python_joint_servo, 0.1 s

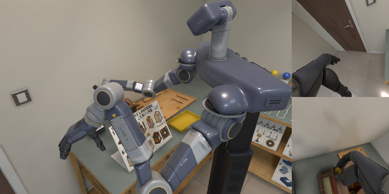R joints 38 60 -33 32 -9 -82 84, 548 -588 210, 0 0 -100, -20 -98 0, 20, tips 15 29 125, 24 64 126, 6 64 125, -10 43 56, -22 42 51. L joints 28 69 -32 98 36 -115 25, 535 210 504, 0 0 -100, -100 0 0, 96, tips 15 12 123, 21 -106 124, 4 -106 125, -13 -107 122, -28 -104 102. Torso joints 722. Base. Camera 338 689 963, -3 -87 -49, -100 6 -4
right.servo_j([0.663, 1.041, -0.569, 0.555, -0.157, -1.432, 1.463])
right.gripper.move(0.020)
right.move_thumb(0.015, 0.029, 0.125)
right.move_index(0.024, 0.064, 0.126)
right.move_middle(0.006, 0.064, 0.125)
right.move_ring(-0.010, 0.043, 0.056)
right.move_little(-0.022, 0.042, 0.051)
left.servo_j([0.490, 1.201, -0.559, 1.715, 0.630, -2.011, 0.437])
left.gripper.move(0.096)
left.move_thumb(0.015, 0.012, 0.123)
left.move_index(0.021, -0.106, 0.124)
left.move_middle(0.004, -0.106, 0.125)
left.move_ring(-0.013, -0.107, 0.122)
left.move_little(-0.028, -0.104, 0.102)
torso.move(0.722)
base.move(0.000, 0.000, 0.000)

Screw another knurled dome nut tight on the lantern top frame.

right.servo_j([0.725, 0.974, -0.588, 0.693, -0.143, -1.392, 1.313])
right.gripper.move(0.026)
right.move_thumb(0.015, 0.026, 0.125)
right.move_index(0.024, 0.068, 0.126)
right.move_middle(0.006, 0.068, 0.125)
right.move_ring(-0.010, 0.043, 0.055)
left.servo_j([0.490, 1.201, -0.559, 1.716, 0.630, -2.012, 0.438])
